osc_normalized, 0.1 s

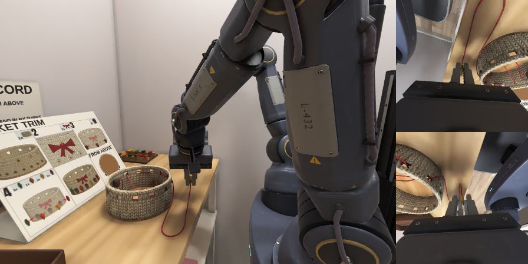R 368 -49 111, -11 41 -91, -97 -26 0, 21. L 355 -2 92, 11 -41 -91, 96 26 0, 7. Base. Camera 213 520 347, 22 -95 -20, -97 -23 1

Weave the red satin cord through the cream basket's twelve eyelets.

[-0.003, -0.003, 0.002, 0.000, 0.000, 0.000, 0.62, -0.001, 0.002, 0.002, 0.000, 0.000, 0.000, 1.00, 0.000, 0.000, 0.000]
